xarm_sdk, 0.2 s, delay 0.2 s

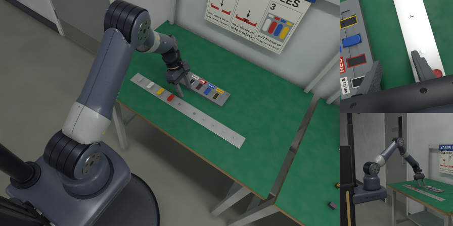R 588 -44 48, 0 -50 -87, -100 1 -1, 54. Base. Camera -13 -318 849, 48 27 -84, 57 -82 7
arm.set_servo_cartesian([587.8, -43.7, 48.0, -179.6, -30.0, -90.5])
arm.set_gripper_position(415)
base.move(0.0, 0.0, 0.0)

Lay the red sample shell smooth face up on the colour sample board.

arm.set_servo_cartesian([540.5, -1.8, 40.0, -179.6, -41.6, -90.8])
base.move(0.1, -0.1, 0.0)
